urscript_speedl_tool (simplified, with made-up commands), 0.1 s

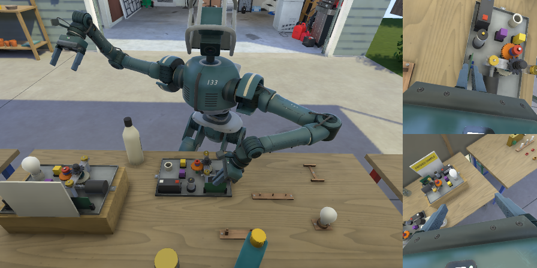R -554 335 878, -29 69 -67, -91 0 41, 110. L 71 663 561, -54 84 0, 0 -1 100, 10. Base. Camera 743, 1 61 79, 100 -2 0

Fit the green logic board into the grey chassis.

right: speedl(in_tool([0.000, 0.000, 0.000, 0.00, 0.00, 0.00]), a=5)
right: rq_move(0)
left: speedl(in_tool([0.014, -0.014, -0.015, 0.00, 0.00, 0.00]), a=5)
left: rq_move(231)
set_base([0.000, 0.000, 0.00])
